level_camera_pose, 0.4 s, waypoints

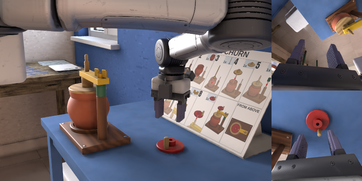R 95 272 776, 0 100 0, 87 0 -49, 52. L -93 -33 1058, 0 100 0, -27 0 -96, 56. Camera 373, 0 25 97, 100 0 0
R524568444500600500587500451052 L477492515500600500473500404056

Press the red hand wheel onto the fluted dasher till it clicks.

R525576444500600500588500452052
